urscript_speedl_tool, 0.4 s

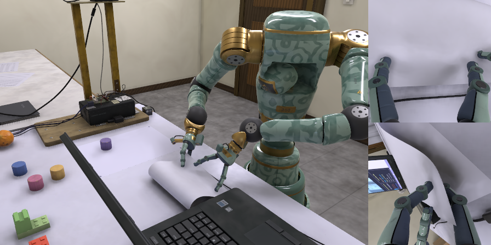R -5 467 746, -25 51 -82, 33 85 42, 0, tips 0 -1 97, 0 7 99. L 59 466 686, -70 68 -22, -52 -26 82, 83, tips 0 50 96, 0 -49 97. Camera 500, 0 41 91, 100 0 0

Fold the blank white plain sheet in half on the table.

speedl(in_tool([0.000, 0.000, 0.000, 0.00, 0.00, 0.00]), a=5) # right
rq_move(255) # right
set_thumb([0.000, 0.000, 0.000]) # right
set_index([0.000, 0.000, 0.000]) # right
speedl(in_tool([-0.019, -0.009, 0.022, 0.00, 0.00, 0.00]), a=5) # left
rq_move(1) # left
set_thumb([0.000, 0.000, 0.000]) # left
set_index([0.000, 0.000, 0.000]) # left
